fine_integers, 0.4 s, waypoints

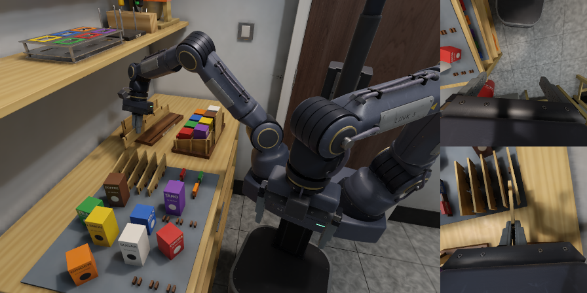R 157 -694 136, 33 5 -94, 14 -99 0, 6. L 444 -33 268, 0 0 -100, 0 100 0, 110. Base. Camera 777 -37 655, -75 -34 -57, -44 89 5
15677,-69400,13585,-30649,-2167,-5304,554,44445,-3348,26752,-3,-31394,-21,11000,0,0,0

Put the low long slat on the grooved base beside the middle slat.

1787,-72365,9720,-30782,-1519,-5031,38,44462,-3344,26748,-3,-31404,-29,11000,-20,-10,0
